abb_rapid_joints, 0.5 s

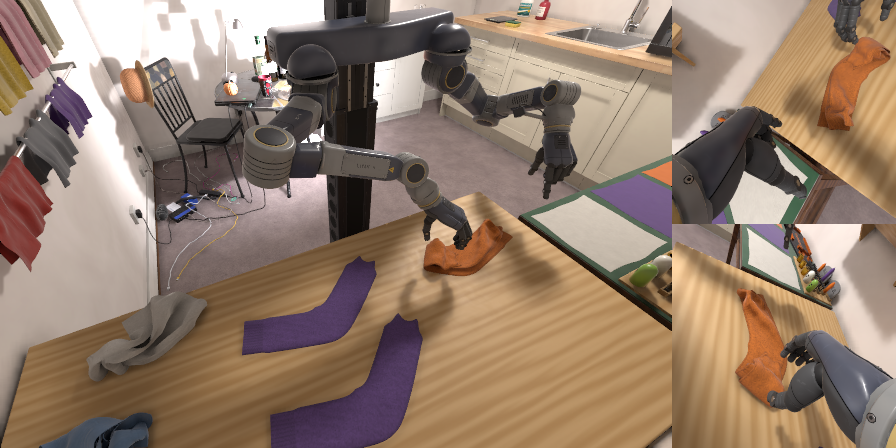R joints 36 90 -107 109 66 -40 27, 430 -16 867, 1 -1 -100, 56 83 0, 58, tips 15 10 124, 21 83 125, 4 83 125, -13 84 121, -27 86 109. L joints 86 57 -69 110 75 -83 -18, 424 320 923, 0 0 -100, -85 52 0, 70, tips 15 12 123, 15 -103 125, 6 -43 74, -10 -40 66, -22 -39 60. Torso joints 531. Base. Camera 836 -507 1449, -67 31 -67, 44 90 -3
T_ROB_R: MoveAbsJ [35.7,89.6,-106.6,108.7,66.5,-40.4,27.2], vmax, fine, tool0;
T_ROB_R: g_MoveTo 58.0;
T_ROB_R: Set_thumb [15.1,10.3,124.3];
T_ROB_R: Set_index [21.2,83.2,125.1];
T_ROB_R: Set_middle [3.6,83.4,125.0];
T_ROB_R: Set_ring [-12.6,83.6,121.4];
T_ROB_R: Set_little [-27.2,85.9,109.3];
T_ROB_L: MoveAbsJ [85.5,56.9,-68.6,110.0,74.7,-83.0,-18.1], vmax, fine, tool0;
T_ROB_L: g_MoveTo 70.3;
T_ROB_L: Set_thumb [14.6,12.4,122.9];
T_ROB_L: Set_index [15.3,-102.7,124.7];
T_ROB_L: Set_middle [6.1,-43.3,74.2];
T_ROB_L: Set_ring [-10.1,-39.9,65.9];
T_ROB_L: Set_little [-21.6,-39.3,59.7];
Set_torso [530.6];
Set_base [0.0,0.0,0.0];

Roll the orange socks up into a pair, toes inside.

T_ROB_R: MoveAbsJ [55.7,73.1,-112.1,118.0,37.4,-29.6,32.6], vmax, fine, tool0;
T_ROB_R: g_MoveTo 60.7;
T_ROB_R: Set_thumb [15.1,8.8,124.3];
T_ROB_R: Set_index [21.2,84.5,125.1];
T_ROB_R: Set_middle [3.6,84.0,125.0];
T_ROB_R: Set_ring [-12.7,85.4,121.4];
T_ROB_R: Set_little [-27.2,86.9,109.3];
T_ROB_L: g_MoveTo 70.2;
T_ROB_L: Set_thumb [14.6,12.4,123.1];
T_ROB_L: Set_index [15.1,-105.6,123.8];
T_ROB_L: Set_middle [6.1,-43.3,74.1];
T_ROB_L: Set_ring [-10.2,-40.0,66.4];
T_ROB_L: Set_little [-21.2,-39.2,60.2];
Set_base [0.0,0.1,0.0];
